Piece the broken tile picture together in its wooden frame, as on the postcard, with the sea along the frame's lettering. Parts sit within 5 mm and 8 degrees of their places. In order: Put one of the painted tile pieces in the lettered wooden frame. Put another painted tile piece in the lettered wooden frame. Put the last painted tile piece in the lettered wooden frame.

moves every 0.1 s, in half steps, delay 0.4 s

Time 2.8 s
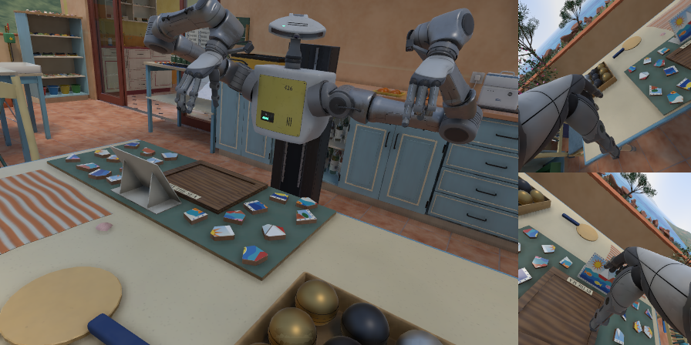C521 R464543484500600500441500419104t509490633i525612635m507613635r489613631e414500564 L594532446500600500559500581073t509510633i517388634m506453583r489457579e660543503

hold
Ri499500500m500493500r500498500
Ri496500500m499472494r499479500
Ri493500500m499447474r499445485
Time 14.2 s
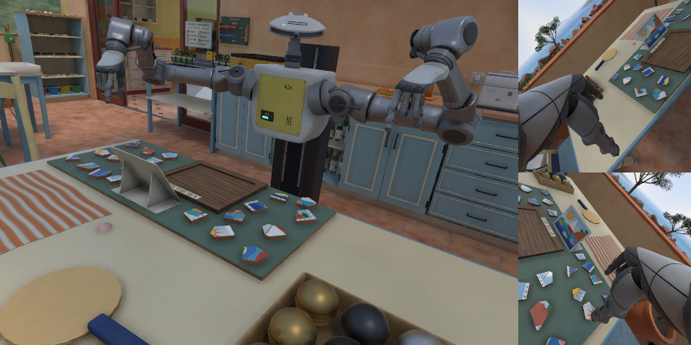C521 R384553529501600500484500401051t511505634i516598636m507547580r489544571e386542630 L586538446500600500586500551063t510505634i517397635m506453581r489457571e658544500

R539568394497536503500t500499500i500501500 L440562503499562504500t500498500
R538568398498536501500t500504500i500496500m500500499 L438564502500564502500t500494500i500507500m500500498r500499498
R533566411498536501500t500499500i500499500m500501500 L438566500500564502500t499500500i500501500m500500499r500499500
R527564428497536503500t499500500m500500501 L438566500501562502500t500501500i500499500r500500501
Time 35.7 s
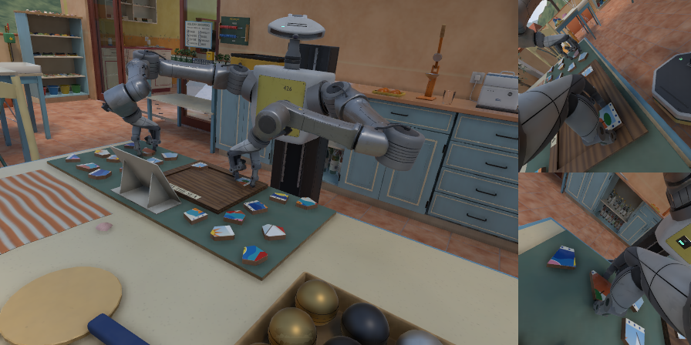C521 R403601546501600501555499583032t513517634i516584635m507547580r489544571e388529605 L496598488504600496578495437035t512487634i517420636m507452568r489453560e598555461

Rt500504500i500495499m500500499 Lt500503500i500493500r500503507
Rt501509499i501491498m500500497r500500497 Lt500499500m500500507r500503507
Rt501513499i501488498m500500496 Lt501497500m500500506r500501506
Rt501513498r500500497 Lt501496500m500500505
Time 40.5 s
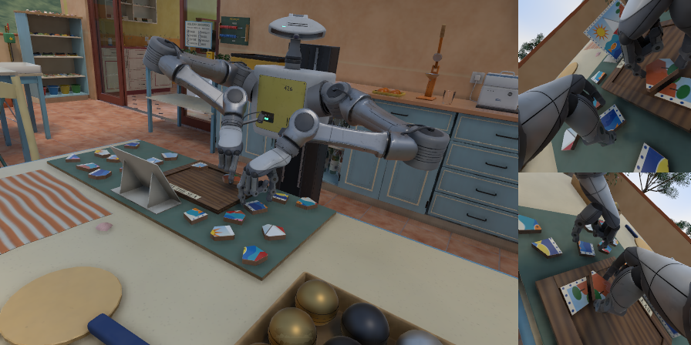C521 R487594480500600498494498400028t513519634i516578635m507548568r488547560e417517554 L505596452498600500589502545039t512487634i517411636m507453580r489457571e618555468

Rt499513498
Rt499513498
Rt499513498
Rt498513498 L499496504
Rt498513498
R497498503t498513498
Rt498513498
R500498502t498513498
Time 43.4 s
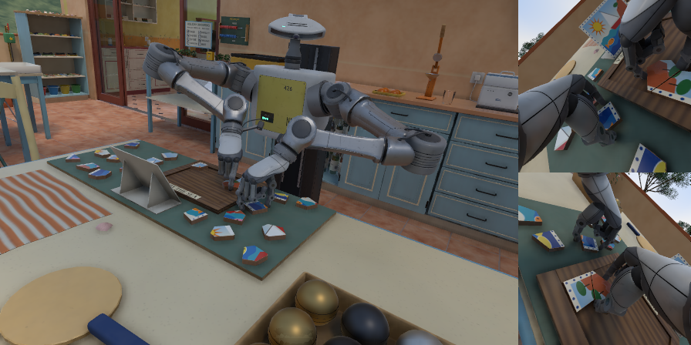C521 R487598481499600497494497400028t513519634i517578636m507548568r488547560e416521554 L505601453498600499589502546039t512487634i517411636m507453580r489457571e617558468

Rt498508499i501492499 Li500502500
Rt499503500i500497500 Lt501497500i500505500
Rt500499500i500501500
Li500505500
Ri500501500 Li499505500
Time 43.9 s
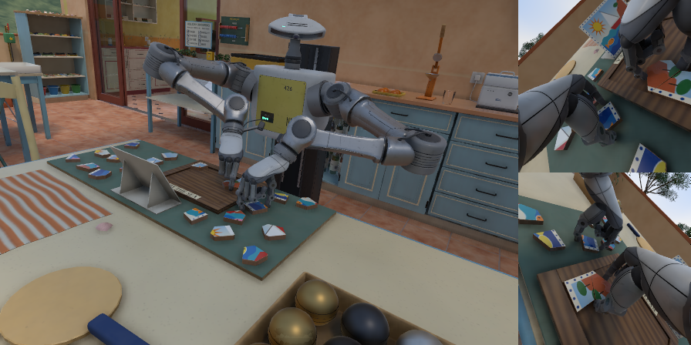C521 R487599481498600497495497400028t513519634i517578636m507548568r488547560e417521553 L505601453498600499589502546039t512487634i517411636m507453580r489457571e617558468

Rt500499500 Li499505500
Rt499497500i500503500 Lt501497500i500505500
Rt499495500i500507500m500499504r500499503 Lt500496500i500506500
Rt500497500i500506500m500499507r501497506 Li500506500
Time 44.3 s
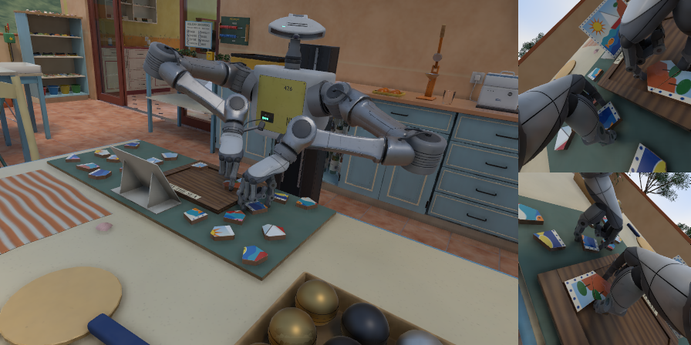C521 R487599481498600497495497400031t513517634i517580636m507548568r488547560e417521553 L505601453498600499589502546035t513486634i516418636m507453580r489457571e617558468

Rt500500499m500498508r501497507 Lt500499500i500502499
Rt500502500m500500507r500498507 Lt500495500i501506499m500500499r500500499
Rm500500505 Lt500490499i501510498m500500496r500500497
R500496502r500500503 L500496502t500489499i501510498
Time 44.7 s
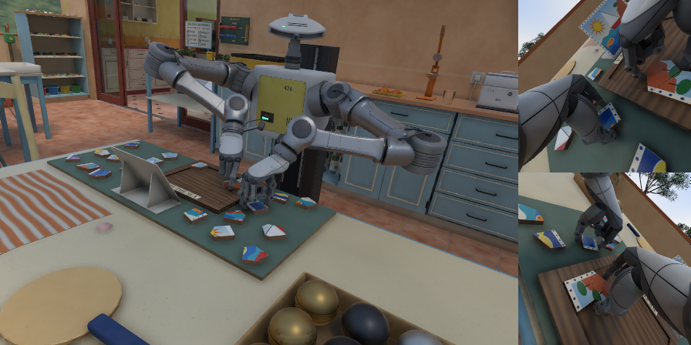C521 R487598481498600497495497400036t513514634i517585636m507547570r489546562e417521553 L505601453498600499589502546031t513485634i516422636m507453580r489457571e617558468

R500482502 L500486502t501487499i501510498m500500497r500500497e499484496
R495466503499502498500i499500499m500500501e498474510 L500472502t501488499i501510498m500500497r500500497e499478496
R491454504499506498500 L501462504t501488499m500500497r500500497
R483450504500514498500t500497500i500503500 L501460504t501488499m500500497r500500497
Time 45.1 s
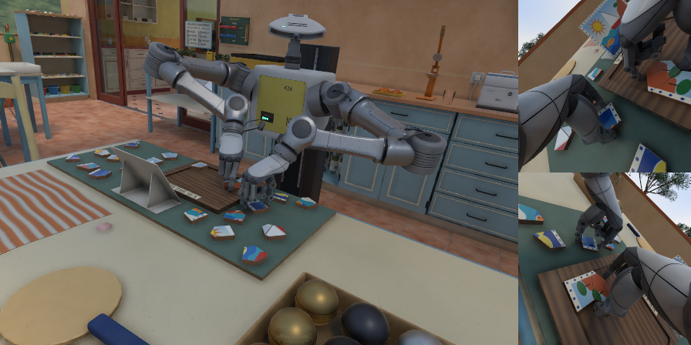C521 R487598481498600497495497400035t513515634i517587636m507547579r489543570e417521553 L505601453498600499589502546030t513484634i516424635m507453577r489457569e617558468

R460452505500526498500t499496500i500504500 L500462502500498500500t501488499m500500497r500499497
R433454507500538500500 L500464502500494500500t501488499m500500497r500499497
R404458509500542500500e476464542 L497470503500490502500t501489499m500500497r500499497
R384466512500544500500 L497476505500490502500t501489499m500500497r500499498
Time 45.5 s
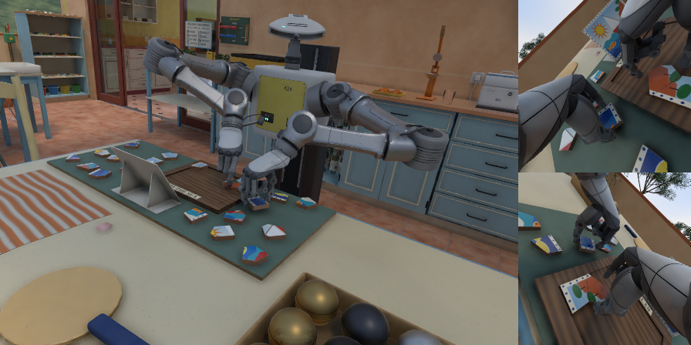C521 R485590481499600497490497401036t513515634i516587635m507547580r489543571e416514556 L505594453498600499589502546029t513484634i516424635m507453573r489456565e617554467

R372476512502546500500 L485484511498490501500t501488499m500499498
R368486513502546500500 L469490519498490501500t501488498m500499498r500498499
R366492512501546502500e471496545 L443496532500490502500t501488498
R366498512500546502500e477498538 L423498542500490502500t500489499
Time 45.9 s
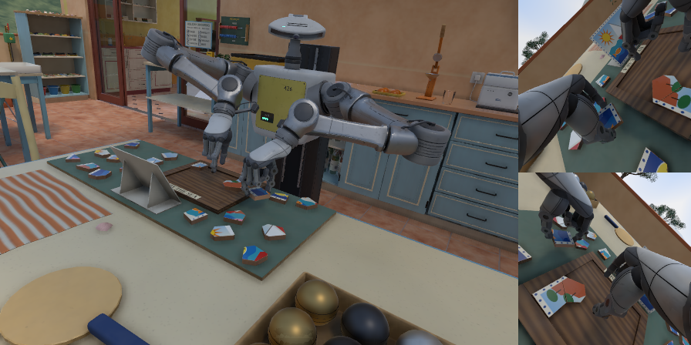C521 R467582482499600497463497407041t512511634i516590635m507547580r489543571e411508564 L505589453497600499586503551029t513484634i516424635m507453569r489455561e617551467

R368498511500546502500e478502534 L406496552498490501500t500489499
R368500513500546500500e481506528 L399496557498490501500t500489499
R368504513500544500500e482510527 L396498560498490501500t501488499
R368510513500544502500e486516517 L396498560498490501500t500488499
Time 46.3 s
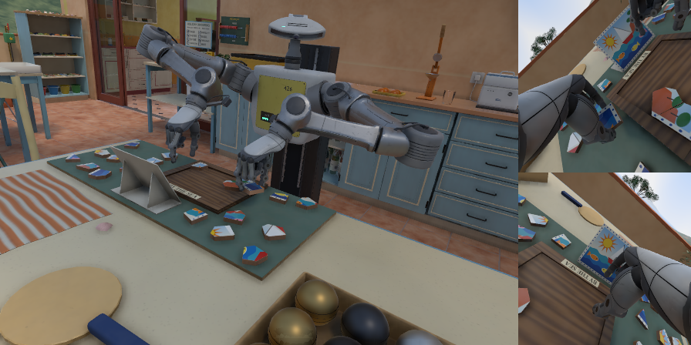C521 R440580484499600498435498424041t512511634i516590635m507547580r489543571e405507574 L494588458496600498582505557030t513484634i516424635m507452568r489453560e604556463

R370516513500546502500e488522507 L396498560498488501500t500488499
R374522512500546502500e492526498 L396498558497490503500t500488498
R391530510501546502500 L399500557497490503500t500488498
R410534508501544502500 L401504555497490503500t500489499
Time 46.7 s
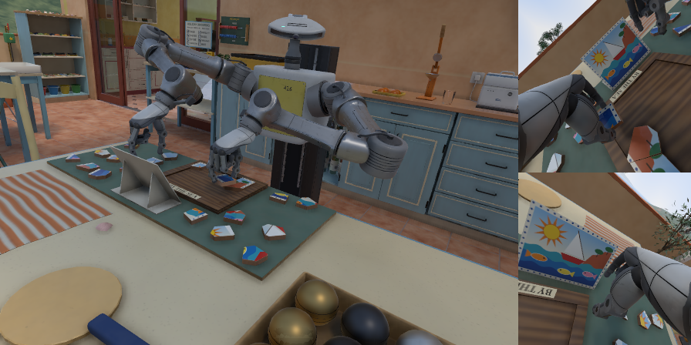C521 R416581486499600499416499445041t512511634i516590635m507547580r489543571e400508580 L476588468495600497578506562030t513484634i516424635m507452568r489453560e577562460

R439534504500540502500 L415508548498490501500t500489499
R462532504500536502500 L431512540498490501500t500489499
R485530503500524502500 L452512528497490503500t500488498e445506524
R498526500500514502500 L473514518499492504500t500488498e467506517
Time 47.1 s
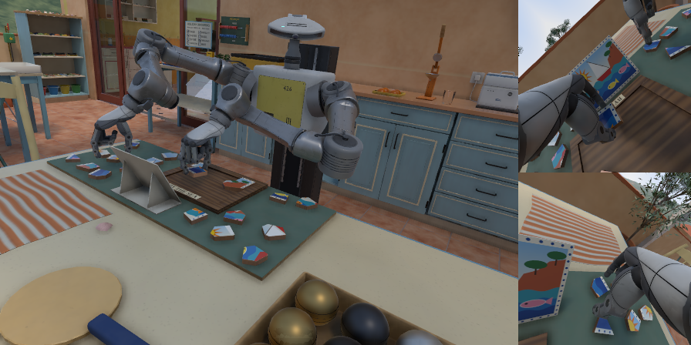C521 R392586488499600500403499475041t512511634i516590635m507547580r489543571e399513579 L454588480494600495573507568030t513484634i516424635m507452567r489453560e550564464

R502518500 L488512507499494504500t500488499
R504512501 L497512503t500489499
L502510500t500489499
L504506501t500488499
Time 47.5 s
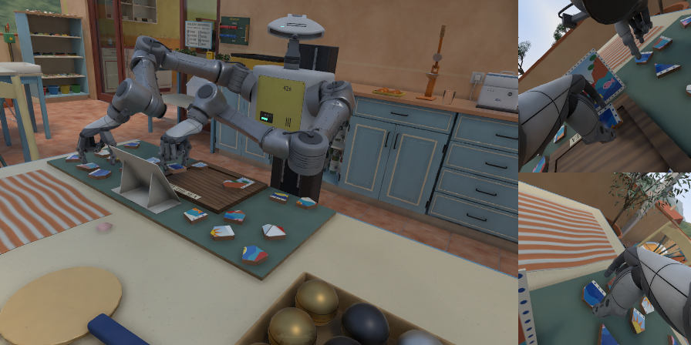C521 R384594488499600500400499497041t512511634i516590635m507547580r489543571e400518575 L440591487494600493568509573030t513484634i516424635m507452567r489453560e537565470

Lt500488499
Lt500488498
Lt500489498
R502498500 Lt500489498
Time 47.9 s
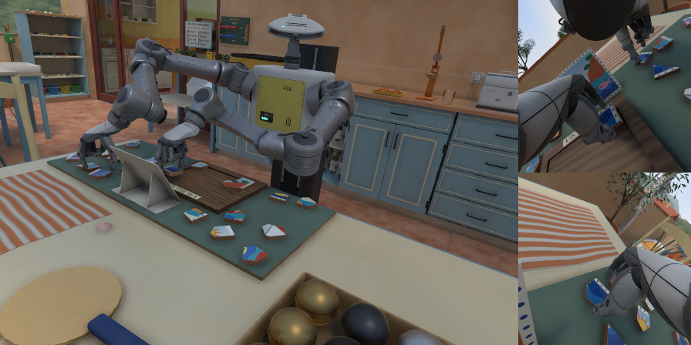C521 R384596488499600500400499498041t512511634i516590635m507547580r489543571e400519575 L439593487493600493566510574030t513484634i516424635m507452567r489453560e537567470

Lt500489499
L502498500t500488499
R504498501 L502498499t500488499
R504498499 L504498499t500488499
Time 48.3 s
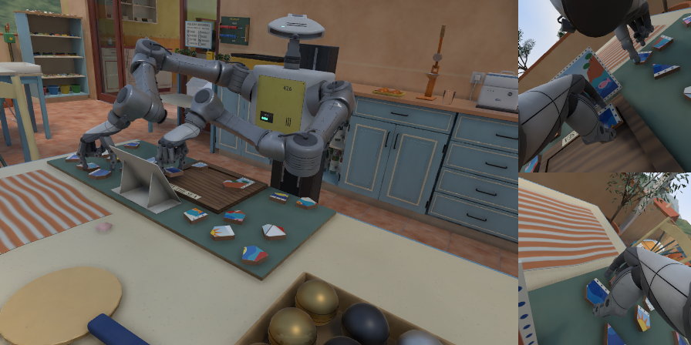C521 R384596488499600500400499498041t512511634i516590635m507547580r489543571e400519575 L439594487493600493566510574030t513484634i516424635m507452567r489453560e537567470

Lt500489499
Lt500489499
Lt500488498
Lt500488498
R504500501 L502500500500498500500t500488498
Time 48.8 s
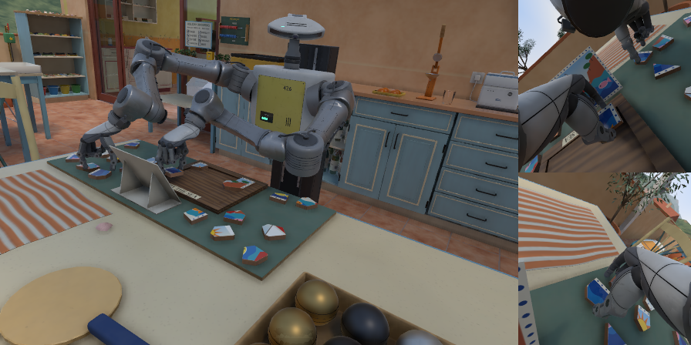C521 R384596488499600500400499498041t512511634i516590635m507547580r489543571e400519575 L439594487493600493566510574030t513484634i516424635m507452567r489453560e537567470

R504504501 L500502500500494498500t500489499
R504508499500500502500 L500502500500494498500t500489499
R504510499 L500500500500496498500t500489499
R504512499 L502502500t500488499
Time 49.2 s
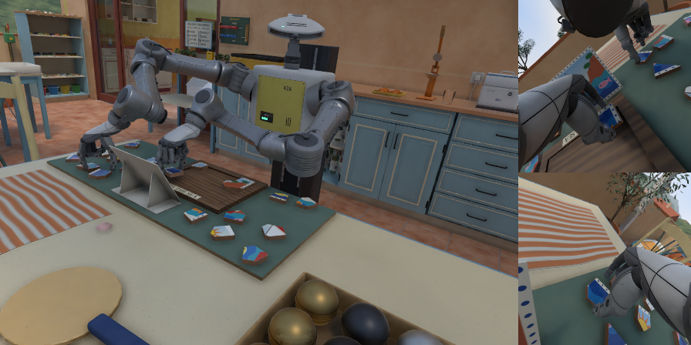C521 R385596488499600500400499498041t512511634i516590635m507547580r489543571e400519574 L440594487493600493565510575030t513484634i516424635m507452567r489453560e537567470

R504512501 L501506502500498500500t500488499
R502510500 L501510502t500488499
R501508502 L502512500t500488498
L502510500t500489498
